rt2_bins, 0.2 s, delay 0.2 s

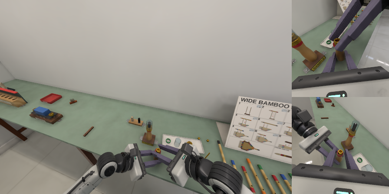R 378 12 98, 42 66 -62, 85 -53 1, 36. L 379 10 24, 48 -68 -56, -82 -57 0, 34. Base. Camera 155 20 573, 78 18 -60, 22 -97 0

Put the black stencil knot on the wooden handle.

0 127 126 134 128 128 128 171 128 128 128 128 128 128 207 128 128 128
